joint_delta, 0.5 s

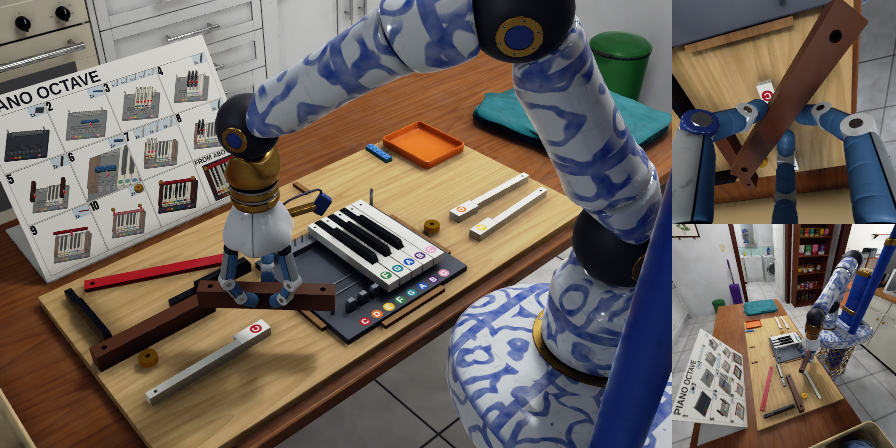R joints -68 25 -31 105 15 54 -107, 379 301 118, 0 0 -100, -73 68 0, 25, tips 0 -25 146, 15 11 145, -15 11 145. Torso joints 477. Base. Camera -248 689 765, 62 -51 -59, -64 -76 -2

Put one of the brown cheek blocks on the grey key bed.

R541511400507536522754485t500507497i496496498m504496498 B500500500
